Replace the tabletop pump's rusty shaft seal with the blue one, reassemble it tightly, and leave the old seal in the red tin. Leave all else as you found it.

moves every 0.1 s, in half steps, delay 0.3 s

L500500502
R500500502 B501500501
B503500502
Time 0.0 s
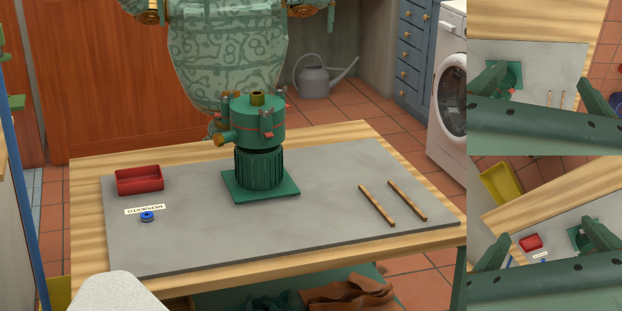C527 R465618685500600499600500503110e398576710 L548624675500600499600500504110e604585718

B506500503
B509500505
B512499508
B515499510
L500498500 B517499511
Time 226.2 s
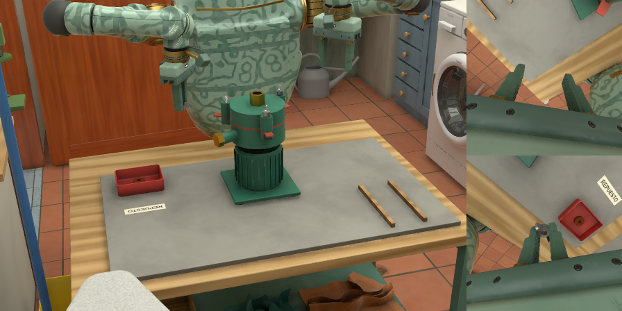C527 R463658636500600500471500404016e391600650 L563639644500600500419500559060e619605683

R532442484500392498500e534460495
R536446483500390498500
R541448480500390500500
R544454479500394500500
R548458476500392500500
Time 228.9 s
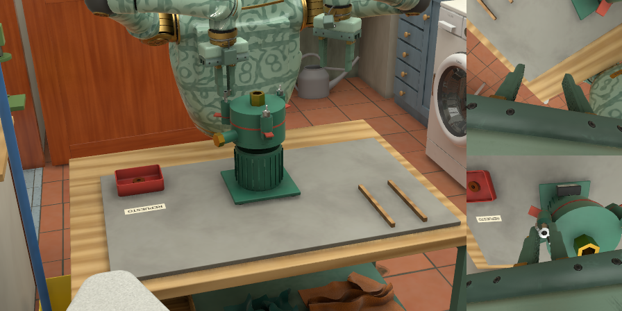C527 R491646622500600499593500538016e421586639 L563639643500600500419500559060e619605683

R500506502
R500512502500508500500
R500508500500550500500
R500502500500594500500
R500500502500614500500
R500500502500618500500
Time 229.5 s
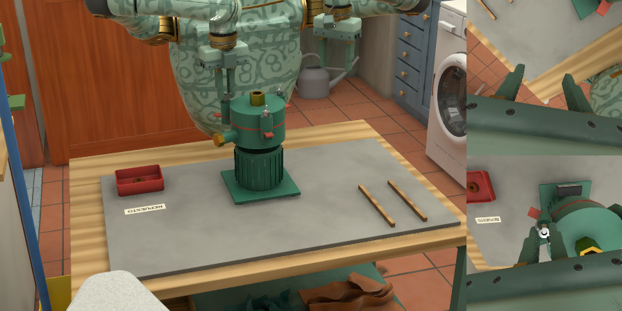C527 R491648622500600499595500531016e421587638 L563639643500600500419500559060e619605683

R500500502500620500500
R498500502500622500500
R498500502502620500500
R498500502502618502500
R498500502500622502500
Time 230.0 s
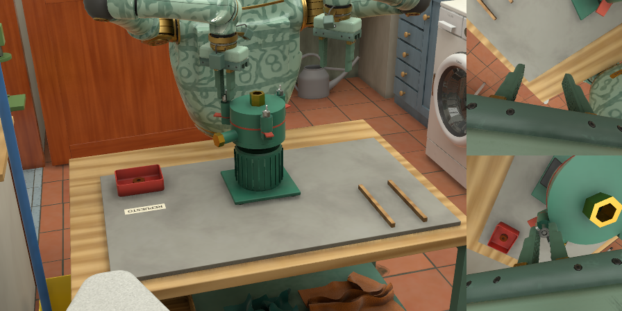C527 R491648622500600499573500432016e421589637 L563639643500600500419500559060e619605683

R498500502500620502500
R498500502500620500500
R498500502500620502500
R497500503500618502500
R499498504500618500500
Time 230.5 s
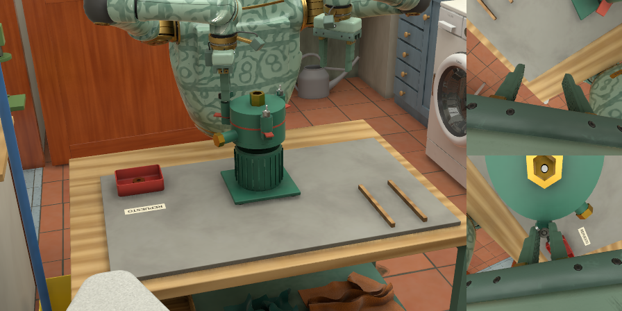C527 R491648622500600500470500404016e420591636 L563639643500600500419500559060e619605683

R499498504500620500500
R499498504500620502500
R499498504502618502500e500504498
R499498504502618500500
R499498504500620500500
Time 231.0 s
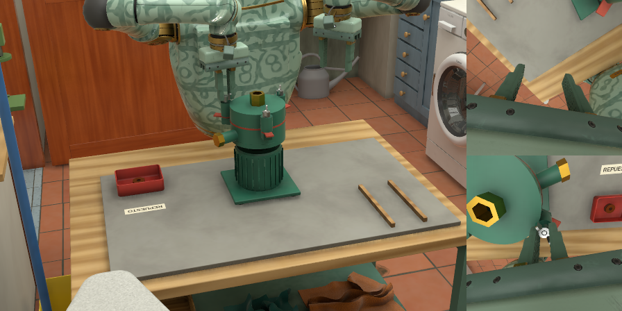C527 R491648622500600500401500485016e420594635 L563639643500600500419500559060e619605683

R499498504500620502500
R499498504502620502500
R501498504500620500500
R502498502500620500500
R502498502500614500500
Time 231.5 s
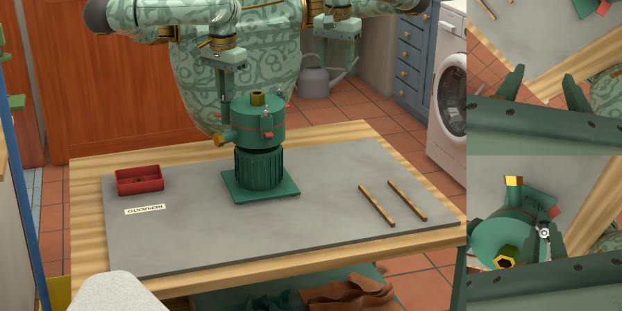C527 R491648622500600500442500582016e420597634 L563639643500600500419500559060e619605683

R502498502500588500500
R500498502500554500500
R500498502500526500500
hold
hold
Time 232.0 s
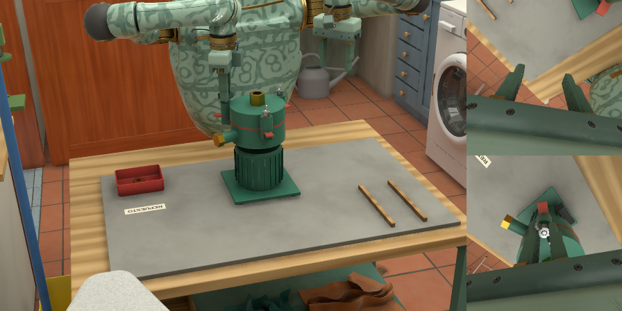C527 R491648622500600500533500594016e420600633 L563639643500600500419500559060e619605683

R502498502500500500532
hold
hold
hold
R498498500500492500500
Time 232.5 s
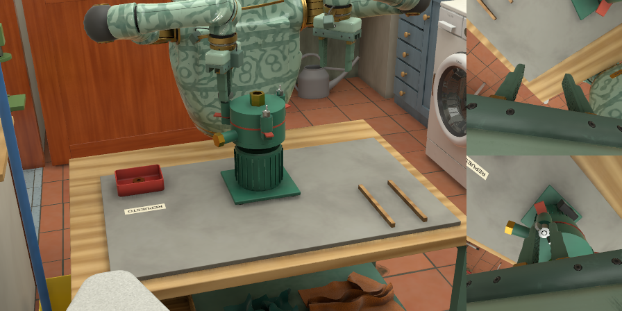C527 R491648622500600500540500592045e420600633 L563639643500600500419500559060e619605683

R498498502500450500500
R500500502500406500500
R500500502500386500500
R500498500500380500500
R500498500500380498500
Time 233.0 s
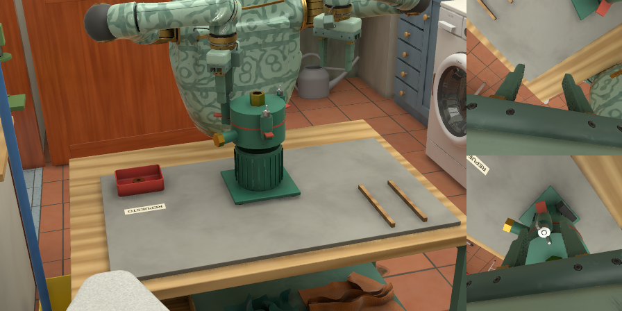C527 R491648622500600500525500597048e420600633 L563639643500600500419500559060e619605683

R500500502500380500500
R500498502500382500500
R500498502500380500500
R500498500500380498500
R500500502500380498500e501484506
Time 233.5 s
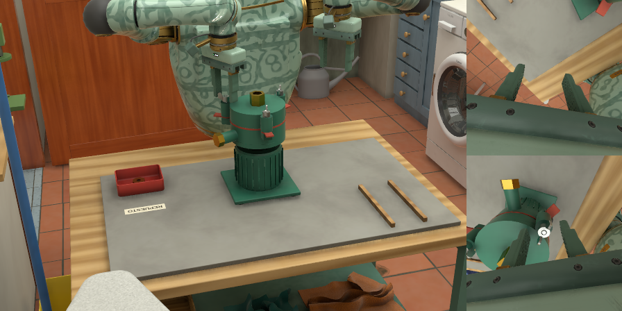C527 R491648622500600500419500558048e420596635 L563639643500600500419500559060e619605683

R500500500500380500500
R500498502500380500500
R500498502500382498500
R498498500500382498500
R498498500500380500500
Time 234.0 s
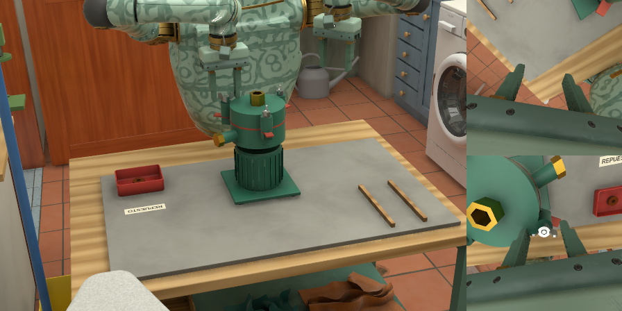C527 R491648622500600500412500452048e421592636 L563639644500600500419500559060e619605683

R500498500500382500500
R502500502500380498500
R500500502500382498500
R498498502500380500500
R500498500500380500500
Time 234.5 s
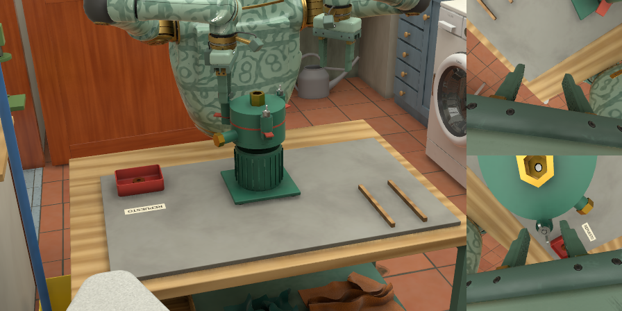C527 R491648622500600500505500400048e421590637 L563639644500600500419500559060e619605683

R502498500500382500500
R500500502500384500500e501490504
R500500502500408500500
R500498502500440498460
R500498500500470500460
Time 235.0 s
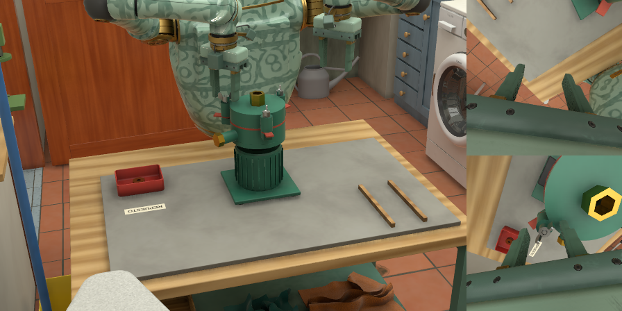C527 R491648622500600500587500450048e421589637 L563639643500600500419500559060e619605683

R500498500500490500463
hold
R500500500500508500500
R500500500500550500500
R500500500500596500500
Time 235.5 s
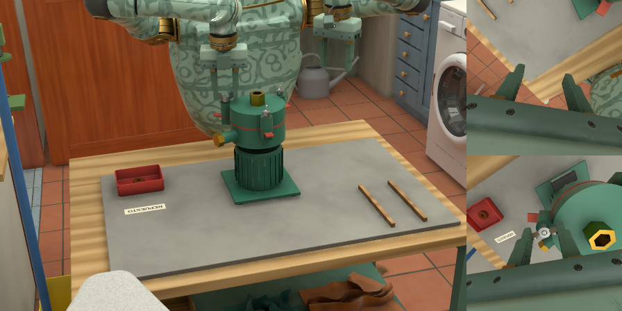C527 R491648622500600500600500498037e421588638 L563639644500600500419500559060e619605683

R498500500500616500500
R498500500500618502500
R498500502500620502500
R498500502500620502500
R498500502500620502500
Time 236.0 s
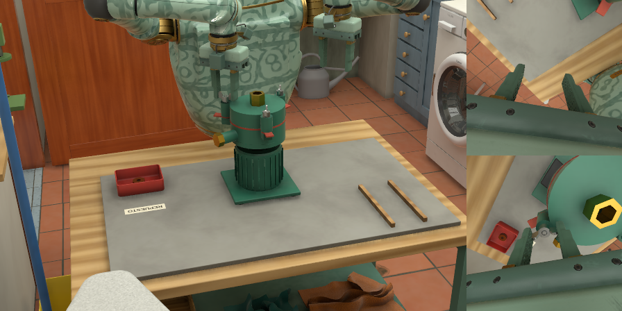C527 R491648622500600500576500435037e421589637 L563639644500600500419500559060e619605683

R498500502500618500500
R498500502500620500500e498502500
R497500503502620502500
R497500503502620502500
R497500503500620502500
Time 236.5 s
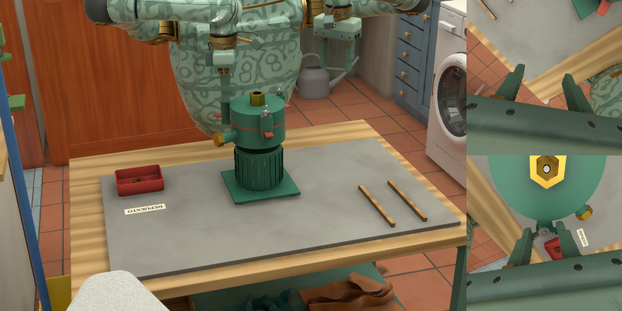C527 R492648622500600500475500403037e420591636 L563639643500600500419500559060e619605683

R499500504500618500500
R499500504500620502500
R499500504500618502500
R499500504500620502500
R499500504502620502500
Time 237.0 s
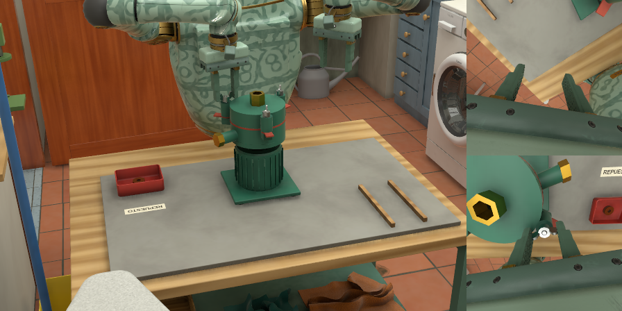C527 R491648622500600500402500480037e420593635 L563639643500600500419500559060e619605683

R499500504502620500500
R499500504502618502500
R501500504502620502500
R501500504502620500500
R502500502502616500500
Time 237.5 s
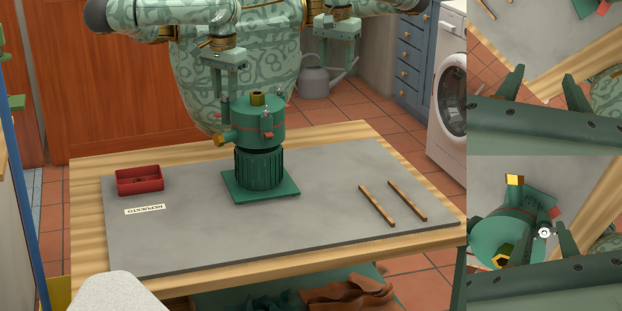C527 R491648622500600500439501580037e420597634 L563639643500600500419500559060e619605683

R502500502502596500500
R502500502500572500500
R502500502500540500500
hold
hold
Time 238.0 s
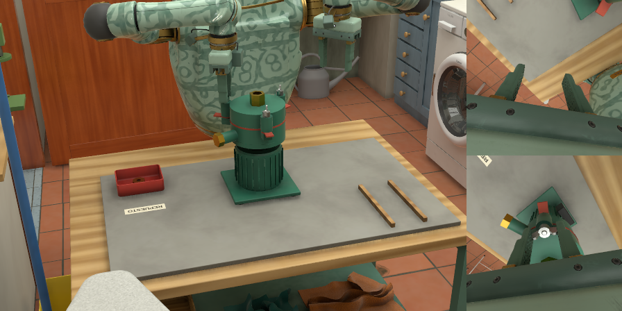C527 R491648622500600499535501594037e420600633 L563639644500600500419500559060e619605683

R502500502500498500511
hold
hold
hold
R498498500500492500500
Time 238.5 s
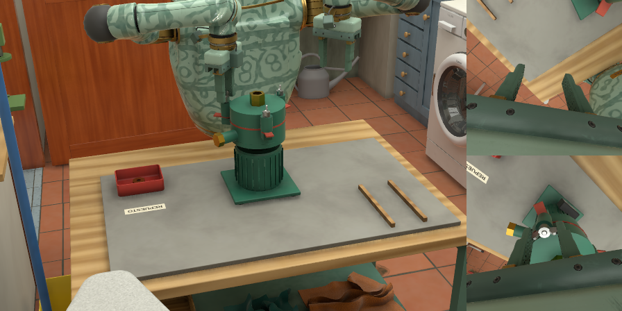C527 R491648622500600499545500589048e420601633 L563639643500600500419500559060e619605683

R500498500500450500500
R500498502500406500500
R500498502500386500500
R500500502500380500500
R500500500500380498500
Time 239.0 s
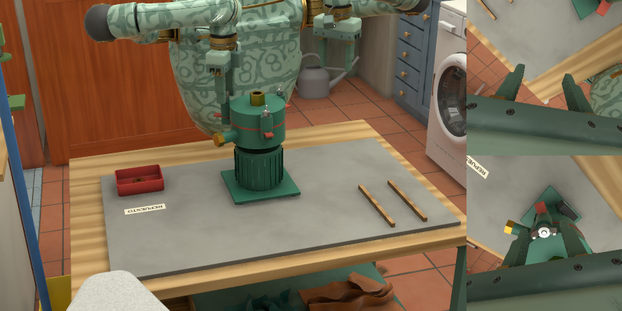C527 R491648622500600500521500598048e420599633 L563639643500600500419500559060e619605683

R500500500502380498500
R500498500500380500500
R500498502500380500500
R500498502500380500500
R500498502500382498500e503482507
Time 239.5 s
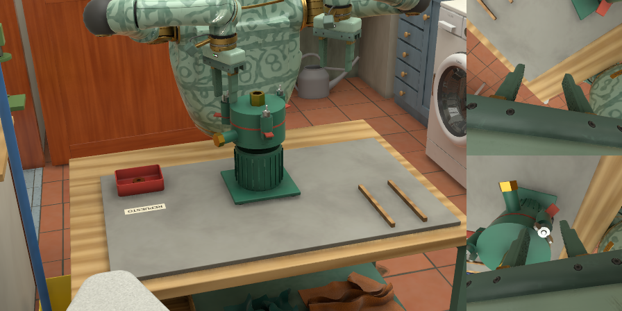C527 R491649622500600501422500562048e420596634 L563639643500600500419500559060e619605683

R500498500500382498500
R498498502500380498500
R498500502500380498500
R500500502500380500500
R500498500498382500500
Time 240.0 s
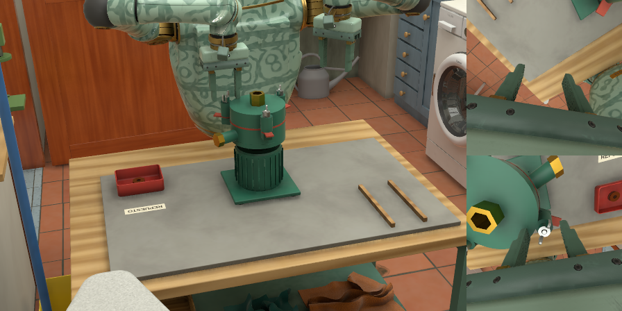C527 R491648622500600500410500457048e420592636 L563639643500600500419500559060e619605683

R500498500500380498500
R500500502500382498500
R500500500500380500500
R500498500500380500500
R500498502500382500500
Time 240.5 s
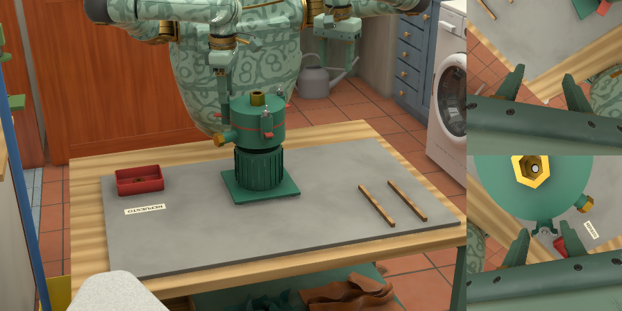C527 R491648622500600500499500400048e420590637 L563639644500600500419500559060e619605683

R500498502500380500500
R500498502500384500500
R500500500502402498500
R500500500502428500460e501490504
R500498500500460500460
